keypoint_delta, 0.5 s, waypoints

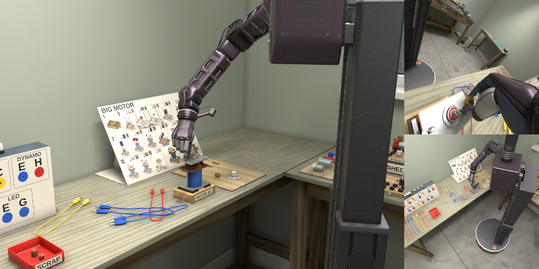R -48 451 1396, 0 100 1, -22 1 -97, 7, tips 13 26 104, 14 54 105, 6 38 53, -9 36 47, -18 35 43. Base. Camera 599, 0 26 97, 100 0 0

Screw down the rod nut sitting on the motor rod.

R499499499513501475485501522t502512496i501489496m500500500r500500500l500500500 B500500500
